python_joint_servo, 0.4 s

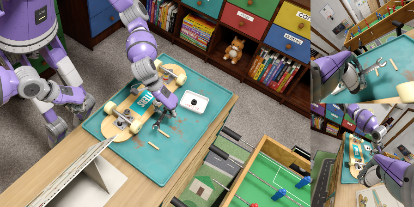R joints 98 73 -109 134 56 -35 11, 334 -148 176, 0 0 -100, 50 87 0, 0, tips 15 41 124, 24 50 125, 6 50 125, -10 41 61. L joints 56 22 -55 87 6 -75 66, 550 95 73, 1 0 -100, -97 -24 -1, 2, tips 18 -34 106, 19 -57 108, 7 -45 62, -10 -43 55. Torso joints 467. Base. Camera 827 -478 967, -30 53 -79, 80 59 9
right.servo_j([1.707, 1.266, -1.897, 2.347, 0.984, -0.606, 0.201])
right.gripper.move(0.000)
right.move_thumb(0.015, 0.041, 0.124)
right.move_index(0.024, 0.050, 0.125)
right.move_middle(0.006, 0.050, 0.125)
right.move_ring(-0.010, 0.041, 0.061)
left.servo_j([0.979, 0.382, -0.958, 1.524, 0.111, -1.307, 1.144])
left.gripper.move(0.002)
left.move_thumb(0.018, -0.034, 0.106)
left.move_index(0.019, -0.057, 0.108)
left.move_middle(0.007, -0.045, 0.062)
left.move_ring(-0.010, -0.043, 0.055)
torso.move(0.467)
base.move(0.000, 0.000, 0.000)

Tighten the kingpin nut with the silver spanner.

right.servo_j([1.707, 1.265, -1.897, 2.347, 0.982, -0.607, 0.202])
right.move_thumb(0.015, 0.045, 0.123)
right.move_index(0.023, 0.048, 0.125)
right.move_middle(0.006, 0.048, 0.125)
left.servo_j([0.928, 0.426, -0.923, 1.650, 0.063, -1.493, 1.299])
left.gripper.move(0.000)
left.move_thumb(0.018, -0.040, 0.103)
left.move_index(0.020, -0.049, 0.103)
left.move_ring(-0.010, -0.042, 0.056)
